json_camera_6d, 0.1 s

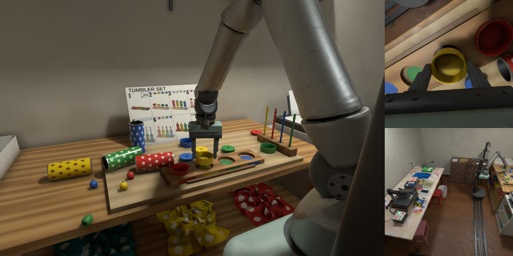R 44 96 763, -1 94 33, -100 0 -2, 64. Base. Camera 419, 1 -95 -33
{"arm": {"position": [0.044, 0.096, 0.763], "rotation": [0.017, 0.331, -0.943, -1.000, -0.001, -0.018], "gripper": 0.064}, "base": [0.000, 0.000, 0.000]}

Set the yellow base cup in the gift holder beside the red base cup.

{"arm": {"position": [0.043, 0.111, 0.767], "rotation": [0.017, 0.330, -0.944, -1.000, 0.000, -0.018], "gripper": 0.061}, "base": [0.000, 0.000, 0.000]}
